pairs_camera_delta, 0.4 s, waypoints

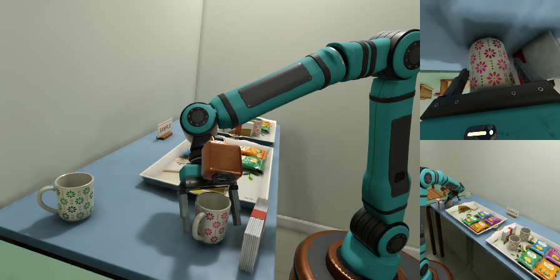R 6 171 520, 13 93 -33, 93 -1 36, 100. Camera 366, 11 -95 -31

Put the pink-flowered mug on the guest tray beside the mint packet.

position x=+1 y=-4 z=+0 rotation rx=+0.1 ry=+0.1 rz=-0.1 grip=-38
